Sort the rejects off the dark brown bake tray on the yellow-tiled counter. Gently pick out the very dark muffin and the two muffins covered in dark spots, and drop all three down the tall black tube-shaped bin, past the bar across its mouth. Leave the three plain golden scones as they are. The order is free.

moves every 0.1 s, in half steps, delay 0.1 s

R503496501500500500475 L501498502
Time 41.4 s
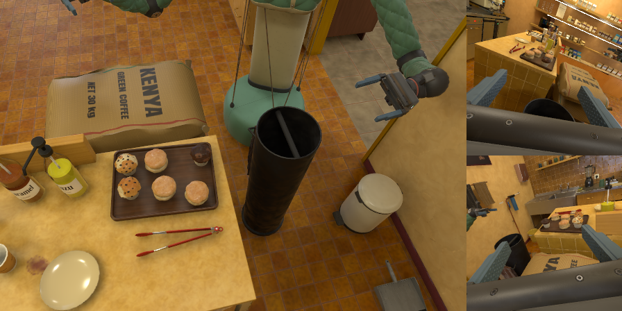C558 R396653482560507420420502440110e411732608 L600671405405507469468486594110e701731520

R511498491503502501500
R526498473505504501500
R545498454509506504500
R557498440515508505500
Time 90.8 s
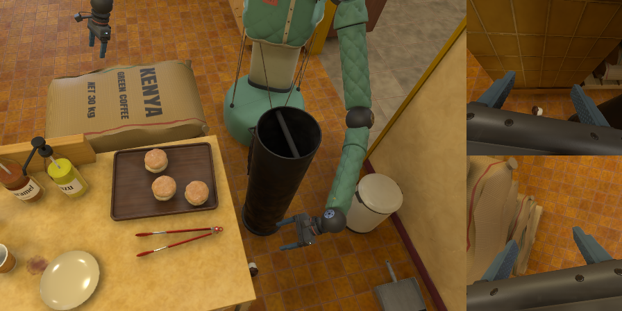C558 R357747537468591472435500576085e392644667 L553802348419557491496510599086e647769469

R503538501e493550492 L501538502e493540497
R504540502e493550492 L500540500e491542496
R501538502e493550492 L501540502e491542496
R501542502e492548491 L501542502e492542498
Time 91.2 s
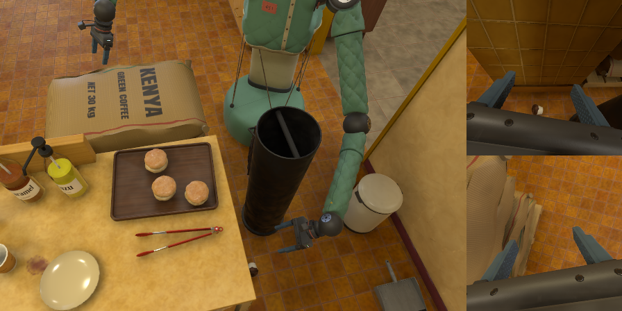C558 R357756538468591472435500576085e392653667 L553811348419557491496510599086e647778469

R503540501e492548491 L503540501e493540497
R503536501e493548492 L500538500e493540497
R501538502e493550492 L500538500e493542497
R501540502e493550492 L501540502e493544497
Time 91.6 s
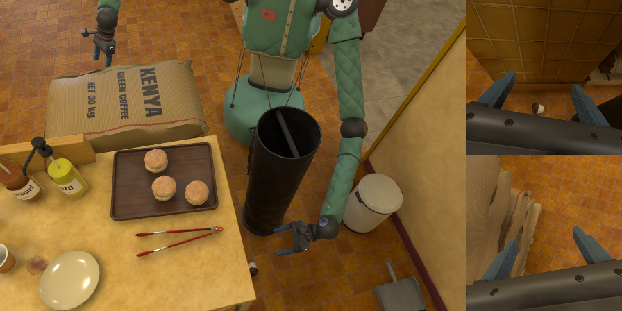C558 R357765538468591472435500576085e392662667 L553820348419557491496510599086e647787469

R501542502e493552492 L503542501e493544497
R503542501e493552492 L501544502e493544497
R503542501e493550492 L500542500e493544497
R501542502e493552492 L501542502e493544497
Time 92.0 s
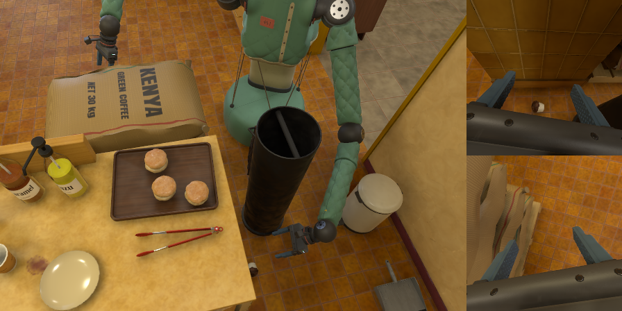C558 R357775538468591473435500576085e392672667 L553829348419557491496510599086e647797469

R501538502e493550492 L503540501e493542497
R501538502e493548492 L501538502e493542497
R503542501e492550491 L500542500e492544498
R500542500e493552492 L500544500e492544498
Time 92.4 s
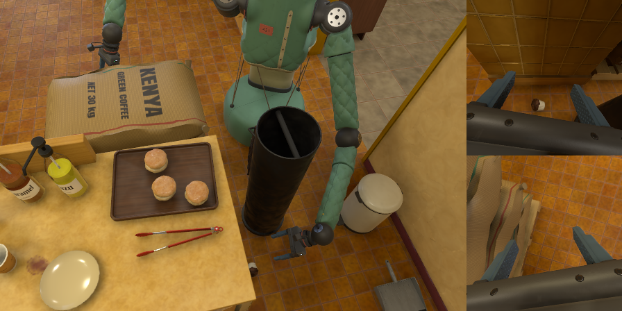C558 R357784538468591473435500576085e392681667 L553839348419557491496510599086e647806469

R500540500e493550492 L501540502e493542497
R501536502e494548494 L501538502e496542498
R503532501e497546495 L501534502e496542498
R503526501e498544497 L500526500e495538496
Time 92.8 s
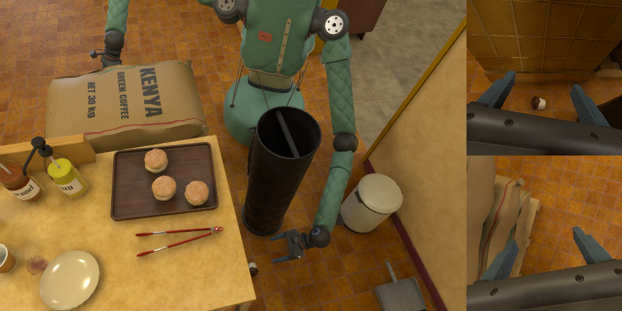C558 R357793538468591472435500576085e392691667 L553848348419557491496510599086e647815469

R501520502e495534496 L502520499e495528496
R501514502e494524494 L502514499e495518496
R501506502e493514492 L503508501
L501502502
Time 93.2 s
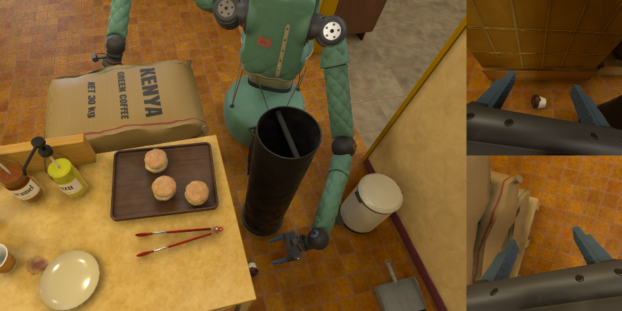C558 R357798538468591472435500576085e392697667 L553853348419557491496510599086e647822468

hold
hold
hold
hold
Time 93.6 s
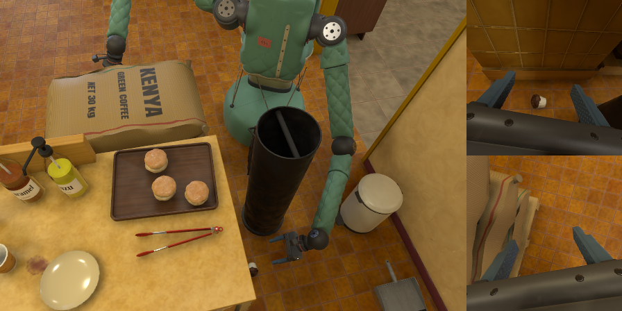C558 R357799538468591472435500576085e392697667 L553854348419557491496510599086e647822469

R503498501
R503504501e493514492 L500504500e495508499
R500514500e493524492 L500514500e495518499
R500526500e493534492 L501526502e495530499
R501534502e494540494 L501534502e495536499
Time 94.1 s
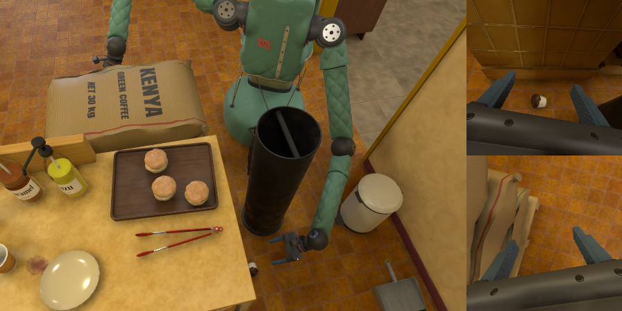C558 R357801538468591473435500576085e392699667 L553856348419557491496510599086e647824469

R503542501e493546492 L500544500e495542499
R501550502e492552491 L500552500e492546498
R500546500e492550491 L500548500e493544500
R501544502e493550492 L501546502e493544500
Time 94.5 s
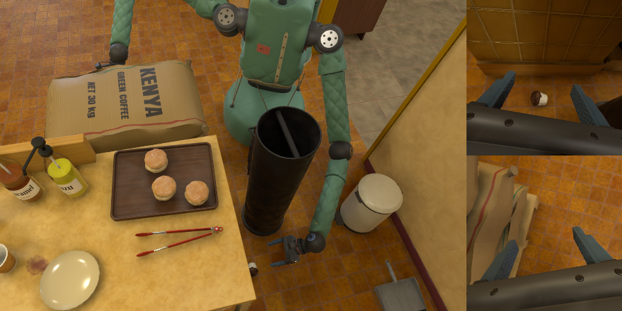C558 R357811538468591473435500576085e392707667 L553866348419557491496510599086e647832469

R503538501e494548494 L501538502e495542499
R503538501e494546494 L501536502e495542499
R500538500e493546492 L500538500e495540499
R500538500e494546494 L500540500e495540499
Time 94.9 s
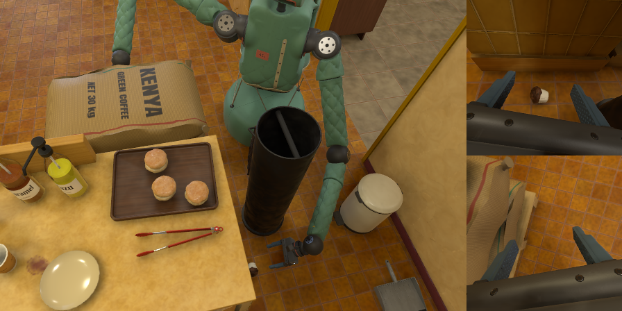C558 R357820538468591472435500576085e392717666 L553875348419557491496510599086e647841469

R501536502e494546494 L500538500e496542498
R501538502e497546495 L500538500e496542498
R501540502e494548494 L500540500e496544498
R500542500e494550494 L501542502e495544499
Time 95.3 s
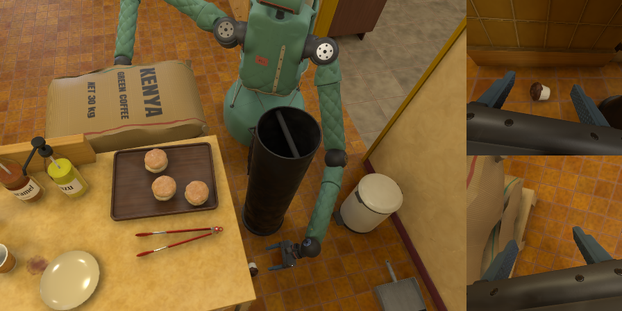C558 R357829538468591473435500576085e392725666 L553884348419557491496510599086e647850469

R501540502e494548494 L503540501e496544500
R501538502e494546494 L500540500e496542500
R503538501e494546494 L500540500e496542498
R502538499e494548494 L500540500e496542498
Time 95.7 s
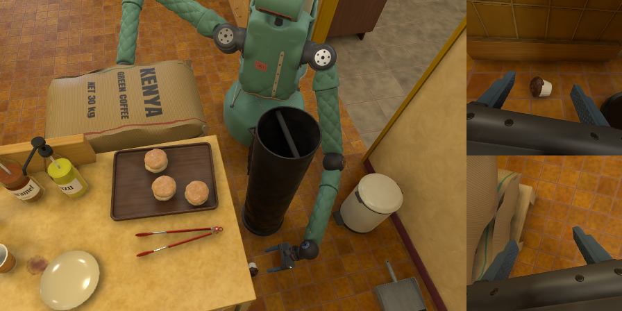C558 R357838538468591473435500576085e392735666 L553893348419557491496510599086e646859469

R500540500e494550494 L502540499e497544499
R500540500e494548494 L500540500e496544500
R501538502e494546494 L501538502e496544500
R501536502e495544496 L501536502e497542499
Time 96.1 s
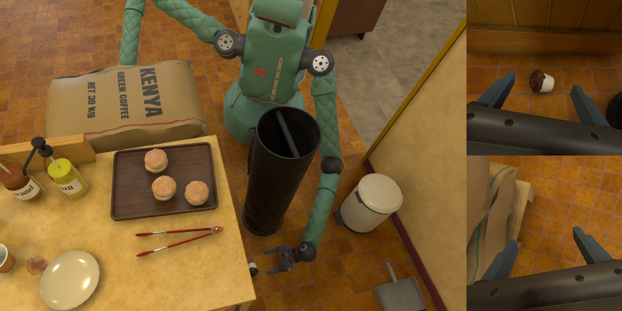C558 R357848538468591473435500576085e392744666 L553903348419557491496510599086e646868469

R501538502e495546496 L500538500e497542499
R500534500e497546495 L500536500e497542499
R500528500e498544497 L500528500e499542498
R500516500e498532497 L500516500e499530498
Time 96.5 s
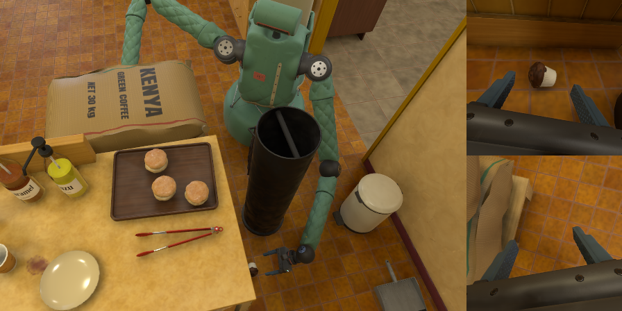C558 R357856538468591472435500576085e392753667 L553911348419557491496510599086e647877469

R503506501e496518498 L500506500
Re494506494
hold
hold
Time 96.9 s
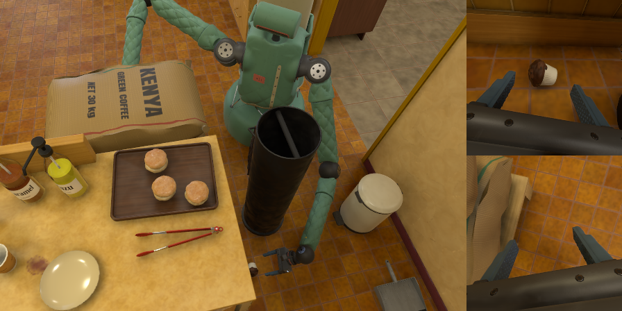C558 R357857538468591472435500576085e392756667 L553912348419557491496510599086e647881468

hold
L482514497498498501500
L464532494497494502500
L449546493496492500500
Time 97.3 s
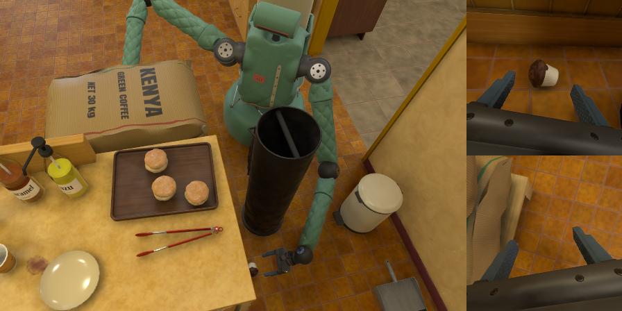C558 R357857538468591472435500576085e392756667 L550915348418557490495510599086e646881468

R500496500 L450550490494492501500
L446546493
L456540494498498501493
L466528495
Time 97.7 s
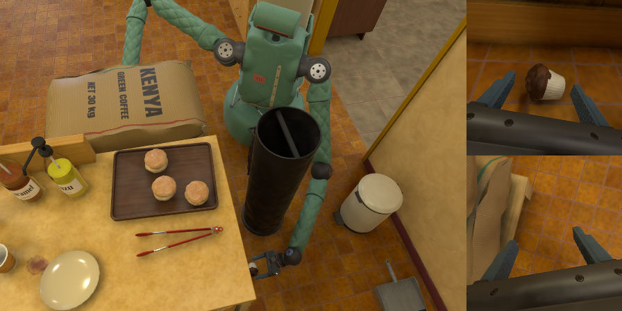C558 R357858538468591473435500576085e392756667 L540925346418556485491513599086e636883469

L475524497
L487512498
hold
hold
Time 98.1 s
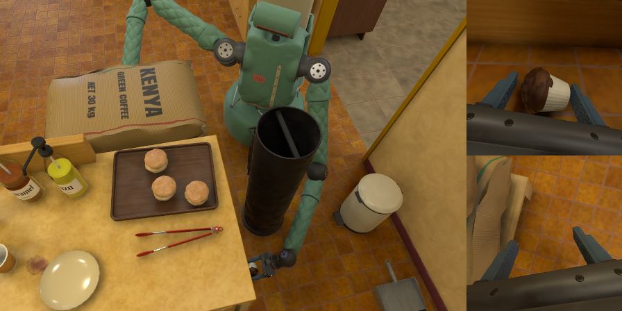C558 R357858538468591473435500576085e392756667 L536929345418556485491513599079e630883468

L499496503500500500492
hold
L500498500
hold
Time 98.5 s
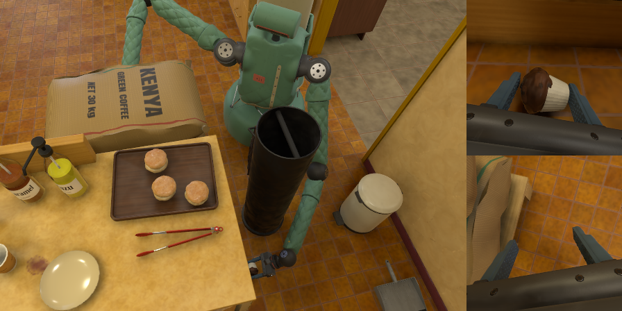C558 R357857538468591473435500576085e392756667 L536929345418556485491513599071e631883468

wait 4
L497496499
hold
hold
hold
